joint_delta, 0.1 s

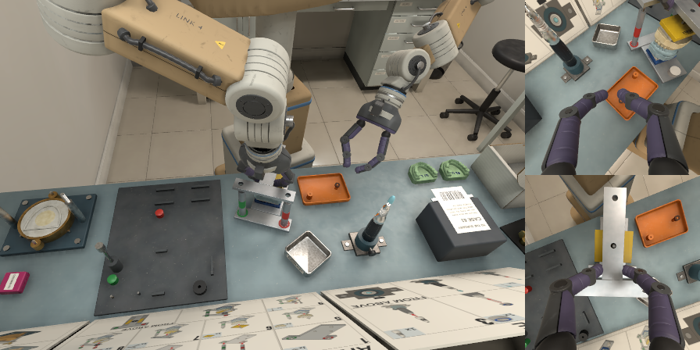R joints 74 27 -102 85 -66 5 99, 331 -178 123, -23 20 -95, 66 75 0, 24, tips 0 -21 145, 0 20 146. L joints 37 30 -78 98 -25 -30 142, 360 31 103, 32 -59 -74, -88 -48 0, 12, tips 0 15 146, 0 -14 147. Torso joints 710. Base. Camera 677 -377 630, -55 30 -78, 44 90 4

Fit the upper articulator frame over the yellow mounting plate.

R492495497487507498492485t500519492i500473488 L500500500500500500500499t500500500i500499500 B500500500
